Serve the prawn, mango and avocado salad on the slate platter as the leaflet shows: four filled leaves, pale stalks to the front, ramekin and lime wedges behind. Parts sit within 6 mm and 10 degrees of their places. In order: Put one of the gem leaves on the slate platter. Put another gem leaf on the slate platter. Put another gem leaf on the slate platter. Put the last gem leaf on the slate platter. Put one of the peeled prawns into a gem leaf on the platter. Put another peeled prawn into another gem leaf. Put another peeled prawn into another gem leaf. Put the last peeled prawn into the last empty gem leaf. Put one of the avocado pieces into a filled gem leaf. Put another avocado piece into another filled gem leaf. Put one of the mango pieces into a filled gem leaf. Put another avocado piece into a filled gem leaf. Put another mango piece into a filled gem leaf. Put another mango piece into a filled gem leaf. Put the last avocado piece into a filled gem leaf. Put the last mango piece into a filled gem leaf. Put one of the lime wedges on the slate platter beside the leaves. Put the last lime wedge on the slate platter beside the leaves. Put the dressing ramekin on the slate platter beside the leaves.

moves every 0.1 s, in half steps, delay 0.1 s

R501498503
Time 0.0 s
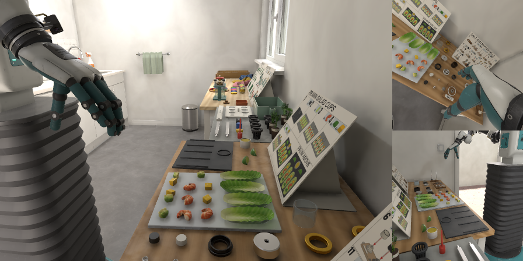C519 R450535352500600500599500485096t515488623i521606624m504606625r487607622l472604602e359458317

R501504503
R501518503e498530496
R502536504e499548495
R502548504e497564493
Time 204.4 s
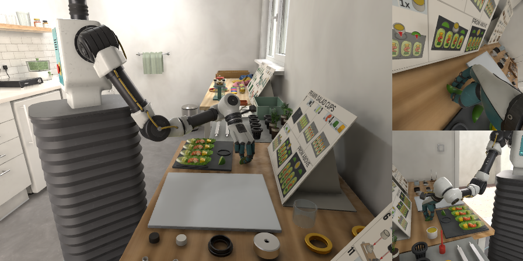C519 R544608471500600500536500407016t515530624i524559626m506563626r490541561l478540555e459573469

Rt500497500i500504500m500503500
Rt500495500i500506500m500506500
Rt500493500i500512500m500507500r500500502l500500502
Rt500497500i500512500m500507500r500499503l501499503
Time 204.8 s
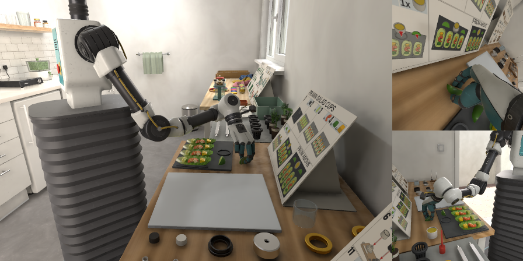C519 R544608471500600501537500407026t515525624i524564626m506567625r490541561l478540555e459573469

Ri500510499r500500504l501499504
Ri499506499m500503500r500500502
Ri500502500r500500502
Rt500503500m500500499l500500501
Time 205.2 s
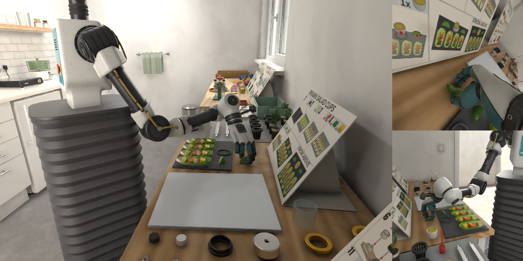C519 R544608471500600501537501407034t515524624i524574625m506571625r490540565l479539559e459573469

Rt501506499i500498500m500498499r500500499l500500499
Rr500500497l500500498
Ri500498500m500498500
Rr500500497l501501498
Rr500501498l500501498
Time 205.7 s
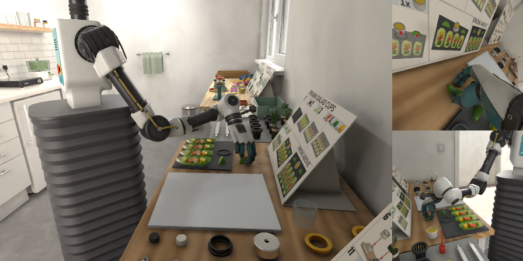C519 R544608471500600501537501407026t516529623i524572625m506569624r490540562l479539556e459573469

R497496501
Ri500499500r500501499
R496496500t499495501i500497500m500500501r500499505l500499504
Rr500499505
Rl501499503
hold
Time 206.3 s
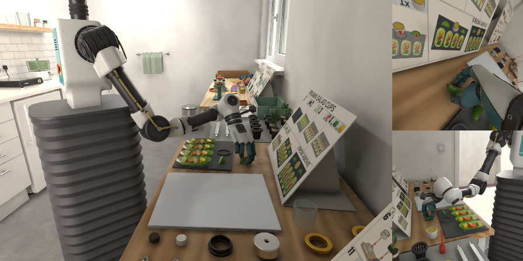C519 R544608471500600501537501407029t515526624i524569625m506569625r490540565l478539559e459574468

hold
R497488501t500498500i500502500m500501500
R497480501m500502500
R500470500
R498464499500498500500m500501500
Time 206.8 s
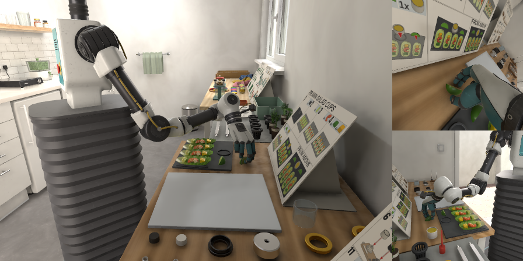C519 R544606471500600501537501407032t515523624i524570625m506570625r490540566l479539559e459573468

R497442501500488500500
R497426501500476500500
R497440501500454500500
R497468501500434500500
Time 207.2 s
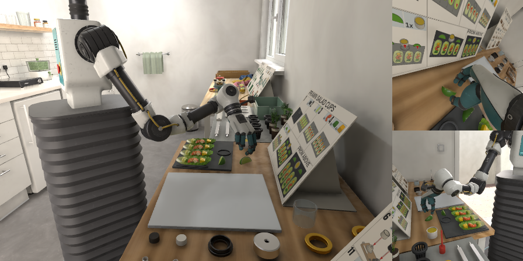C519 R544595471500600501547501412033t515523624i524571625m506571625r490540566l479539559e460573465

R495490501500424500500
R497494501500424500500
R497496501500424500500
R498496503500424500500
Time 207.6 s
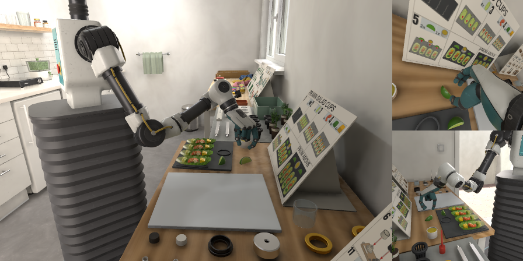C519 R544593471499600500585501447033t515523624i524571625m506571625r490540566l479539559e454574450

R496496502500422500500
R496498502502422501500
R496498502502424501500
R498496503502424501500
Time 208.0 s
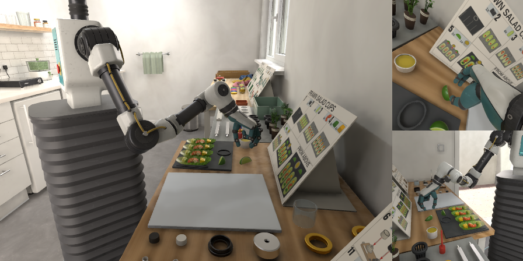C519 R543593471498600499600502499033t515523624i524571625m506571625r490540566l479539559e453567429

R499496502502424501500
R499496502502424501500
R499498502502422501500
R499496502502424501500
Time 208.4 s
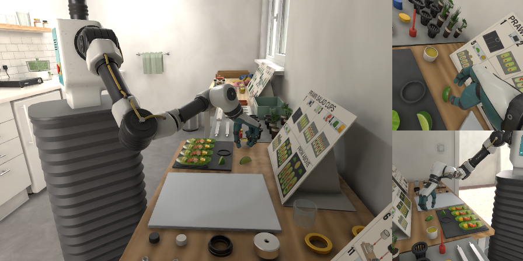C519 R543593471498600498586502551033t515523624i524571625m506571625r490540566l479539559e458553413

R500496500502424501500
R500496500500424500500
R500496500499424502500
R499496502499424502500
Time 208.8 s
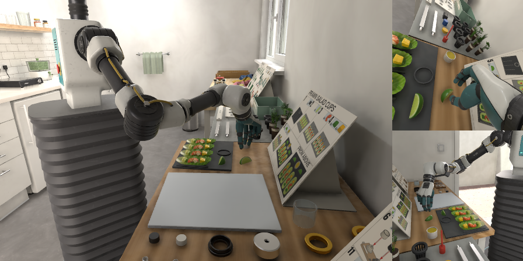C519 R543593471499600497548503588033t515523624i524571625m506571625r490540566l479539559e465547413

R499496502500422500500
R498496503500422500500
R498496503500422500500
R496496502500424500500
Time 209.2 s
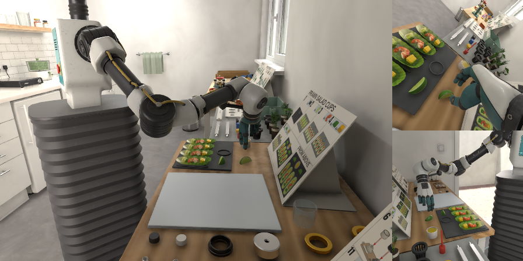C519 R543593471500600497496503600033t515523624i524571625m506571625r490540566l479539559e473551426

R496496502498432499500
R497496501497446501500
R497496501497468501500
hold
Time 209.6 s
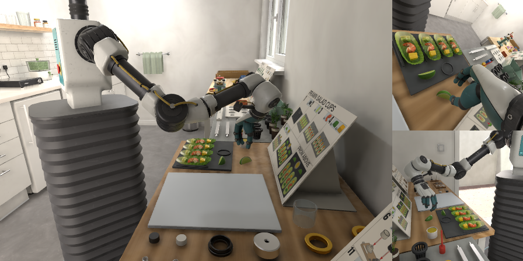C519 R543593472501600497454503589033t515523624i524571625m506571625r490540566l479539559e480551438

hold
hold
hold
R500520500500496500500
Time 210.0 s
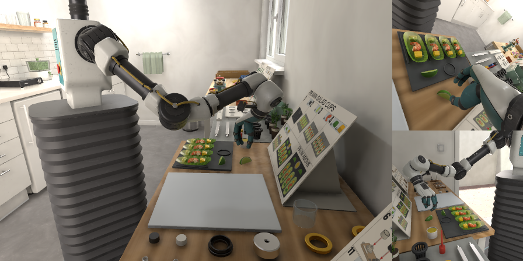C519 R543593471501600497452504588033t515523624i524571625m506571625r490540566l479539559e480551439

R503540499500492500500
R500548500
R499540502
R497538501
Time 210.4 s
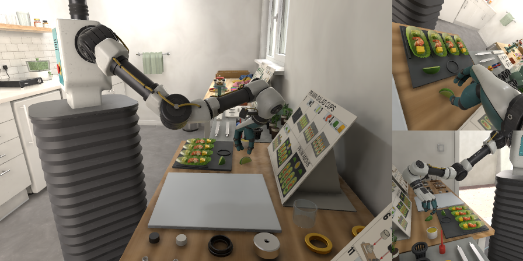C519 R544601471501600497449503586033t515523624i524571625m506571625r490540566l479539559e480553443

R497538501
R498528499
R497516501
R497506501
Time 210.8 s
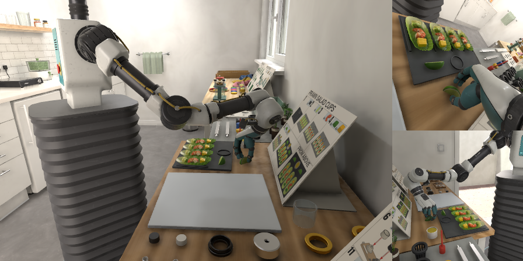C519 R544608471501600497449503586033t515523624i524571625m506571625r490540566l479539559e480554446

hold
hold
Rt500505500i500497501m500496501
hold
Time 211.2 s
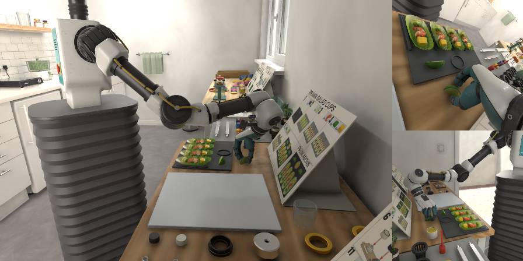C519 R544608471501600497449503586032t515523624i524570625m506570625r490540566l479539559e481554446

Rt500505500i500496500m500495500
Rt500505500i500494500m500494500
Rt500504500i500494500m500494500
Rt500504500m500495500
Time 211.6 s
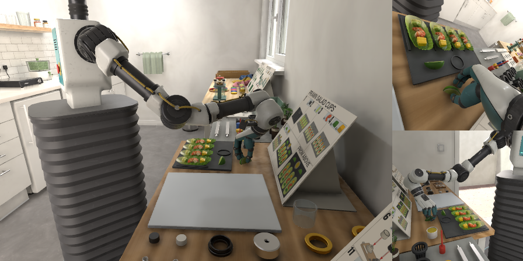C519 R544608472501600497449503586021t515529624i524568626m506564626r490540566l479539559e481554446

R498504496t500504500i499492499m500494500
Rt500504500i499491499m500494500
Rt500499500i499491499m500499500
Rm500500499
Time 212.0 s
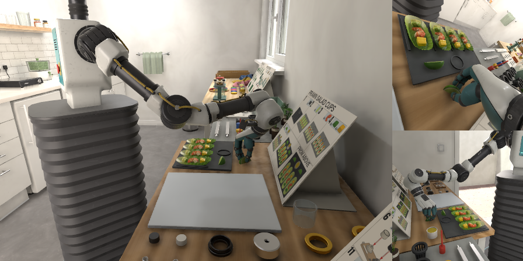C519 R544608472501600497449503586013t515532625i524561626m507559626r490540566l479539559e481554446

Rt500506498i500498499m500496498r500500499
Rt501509498r500500497l500500498
hold
Ri499497499r500500497l501500497
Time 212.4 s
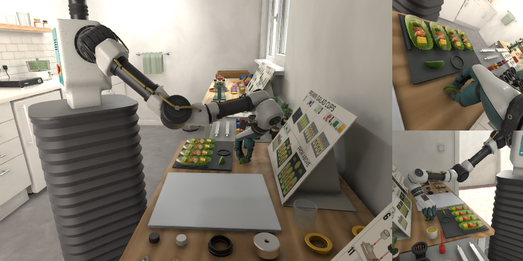C519 R544608472501600497449503586013t515532624i524561626m507559625r490540564l479539558e481554446

Rr500500497
Rl501501498
hold
Rr500501498l500501499
hold
R497500498
Rr499501499l500501499
R497498498
R496496500
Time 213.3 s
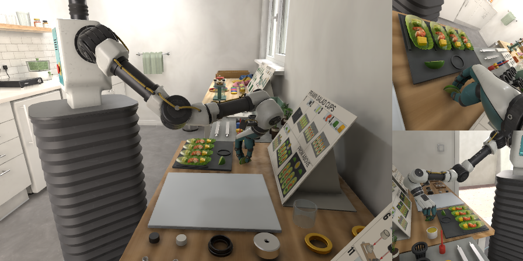C519 R544608471501600497449503586012t515533624i523561625m507559626r490541559l479541554e481554446

hold
R496494500
R496492500
R497490501
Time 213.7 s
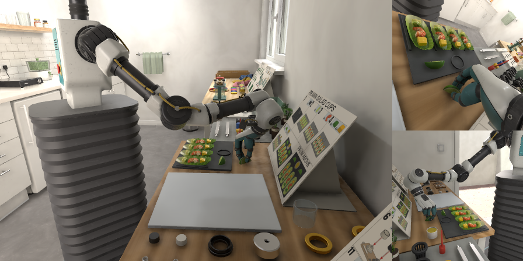C519 R544608471501600497449504586012t515533624i523561625m507559626r490541559l479541554e480554445

R497488501
R497482501
R497476501
R496456502500504500500
